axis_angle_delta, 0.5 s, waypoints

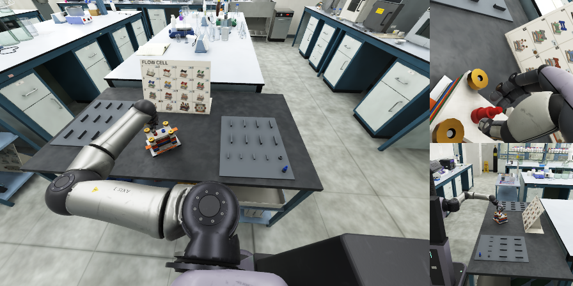R 378 -560 115, 0 -1 -100, 45 -89 1, 22, tips 13 23 104, 20 58 105, 5 57 105, -8 34 55. Base. Head -86 49. Camera 56 -80 596, 5 -66 -75, -100 -7 0

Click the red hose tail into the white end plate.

position: 0.0 0.0 -0.6; gripper: 1.4; thumb: 0.0 0.3 -0.1; index: 0.0 -0.5 0.0; middle: 0.0 -0.5 0.0; ring: 0.0 0.0 0.0
base: 0.0 0.0 0.0
head: 0.1 0.0
